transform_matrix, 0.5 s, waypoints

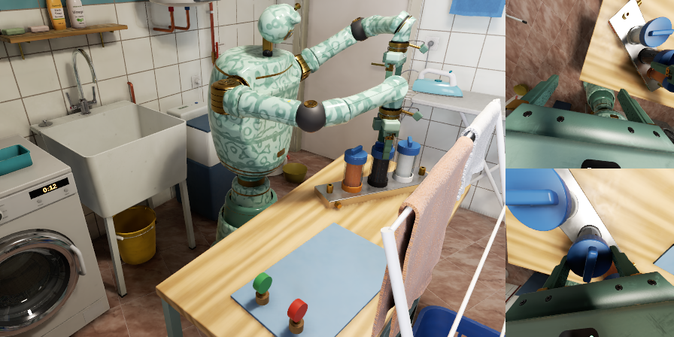R 554 -2 1007, 0 0 -100, 49 -87 0, 72. L 484 247 1168, 0 0 -100, 0 -100 0, 110. Base. Camera 836 -1160 1539, -51 72 -47, 82 58 -1
right matrix: 0.869 0.495 -0.003 0.554 0.495 -0.869 0.000 -0.002 -0.002 -0.001 -1.000 1.007; gripper: 0.072
left matrix: 1.000 0.000 0.001 0.484 0.000 -1.000 0.000 0.247 0.001 0.000 -1.000 1.168; gripper: 0.110
base: 0.000 0.000 0.000

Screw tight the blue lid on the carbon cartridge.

right matrix: 0.865 0.502 0.001 0.555 0.502 -0.865 0.007 -0.002 0.004 -0.006 -1.000 1.009; gripper: 0.085
